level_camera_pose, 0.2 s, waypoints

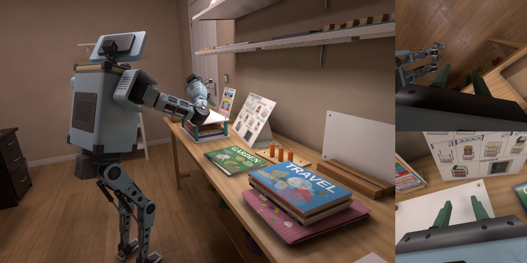R 79 303 1498, 55 82 15, 26 0 -96, 46. L -540 244 1738, 2 100 -1, 64 0 77, 50. Base. Camera 535, -2 31 95, 100 7 0
R520576624555582515526500404046 L365561684502600499564500577050 B500500500

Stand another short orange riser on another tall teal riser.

R530582602557582501501500400046 L365561684502600499564499577050
